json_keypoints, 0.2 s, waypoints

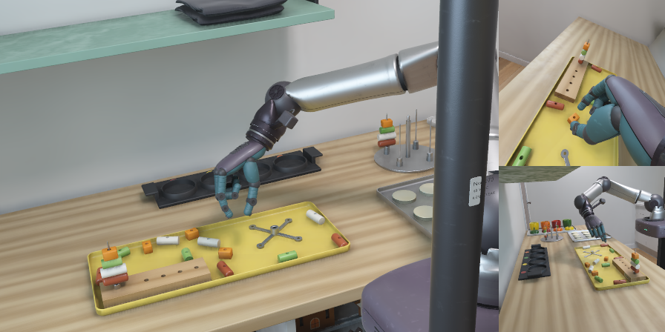R 481 254 923, -32 12 -94, 5 99 11, 11, tips 15 29 124, 15 65 126, 6 43 75, -10 40 66, -21 39 60. Base. Camera -553 526 1498, 87 -26 -41, -32 -94 -9
{"arm": {"points": [519.3, 239.5, 1035.9, 480.4, 239.0, 921.3, 481.8, 269.6, 924.9], "thumb": [15.4, 28.6, 124.3], "index": [15.4, 65.5, 125.5], "middle": [6.2, 43.5, 74.5], "ring": [-9.9, 40.2, 66.5], "little": [-21.4, 39.4, 59.9]}, "base": [0.0, 0.0, 0.000]}

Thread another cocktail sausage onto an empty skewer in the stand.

{"arm": {"points": [476.2, 298.6, 992.6, 450.1, 296.2, 874.5, 446.2, 326.0, 878.7], "thumb": [15.5, 28.6, 124.3], "index": [15.2, 65.5, 125.5], "middle": [6.1, 43.2, 73.8], "ring": [-9.7, 40.4, 65.9], "little": [-20.9, 39.3, 59.2]}, "base": [-0.8, 0.5, 0.000]}
